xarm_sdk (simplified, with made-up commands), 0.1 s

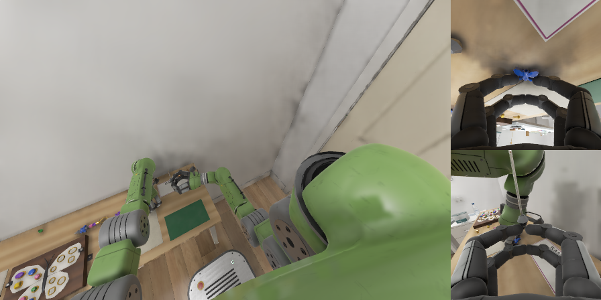R 548 11 112, 40 91 -8, 90 -41 -16, 3, tips 18 -11 131, 18 7 131, -18 6 130, -18 -6 130. L 531 169 11, -30 32 -90, -73 -69 0, 19, tips 18 17 131, 18 -18 131, -18 -6 131, -18 6 131. Base. Camera 101 -39 800, 56 -32 -76, -50 -87 0
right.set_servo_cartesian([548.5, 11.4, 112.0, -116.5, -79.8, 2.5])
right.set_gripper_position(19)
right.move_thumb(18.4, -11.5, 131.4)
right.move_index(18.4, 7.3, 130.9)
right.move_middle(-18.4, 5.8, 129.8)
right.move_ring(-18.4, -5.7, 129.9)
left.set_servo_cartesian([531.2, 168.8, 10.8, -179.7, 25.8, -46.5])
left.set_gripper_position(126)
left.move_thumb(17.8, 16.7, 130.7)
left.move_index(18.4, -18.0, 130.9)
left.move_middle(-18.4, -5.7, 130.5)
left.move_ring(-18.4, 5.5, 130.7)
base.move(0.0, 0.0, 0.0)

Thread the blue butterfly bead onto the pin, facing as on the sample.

right.set_servo_cartesian([548.6, 11.6, 111.9, -116.2, -79.8, 2.2])
right.set_gripper_position(0)
right.move_thumb(18.4, -2.6, 125.6)
right.move_index(18.4, -5.9, 122.5)
right.move_middle(-18.4, -5.1, 123.4)
right.move_ring(-18.4, 6.2, 122.7)
left.set_servo_cartesian([531.6, 168.9, 16.9, -180.3, 25.7, -46.8])
left.set_gripper_position(25)
left.move_thumb(18.0, 6.8, 125.5)
left.move_index(18.4, -3.0, 122.9)
left.move_middle(-18.4, 7.1, 122.7)
left.move_ring(-18.4, -7.4, 122.9)
base.move(0.1, 0.2, 0.0)
